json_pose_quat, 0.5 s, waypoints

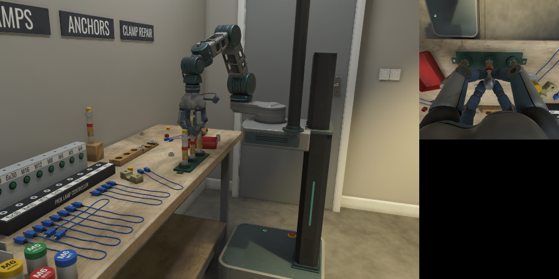R 323 348 135, 0 0 -100, 69 72 0, 18, tips 0 -18 158, 19 0 157, 0 19 158, -19 0 157. Base. Camera -161 1585 452, 30 -92 -26, -95 -32 1
{"arm": {"position": [0.323, 0.348, 0.135], "rotation": [0.001, 0.371, 0.929, -0.002], "gripper": 0.018, "thumb": [0.000, -0.018, 0.158], "index": [0.019, 0.000, 0.157], "middle": [0.000, 0.019, 0.158], "ring": [-0.019, 0.000, 0.157]}, "base": [0.000, 0.000, 0.000]}

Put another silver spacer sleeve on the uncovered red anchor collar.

{"arm": {"position": [0.322, 0.348, 0.125], "rotation": [0.001, 0.371, 0.929, -0.001], "gripper": 0.029, "thumb": [0.000, -0.026, 0.158], "index": [0.027, 0.000, 0.157], "middle": [0.000, 0.027, 0.158], "ring": [-0.027, 0.000, 0.157]}}
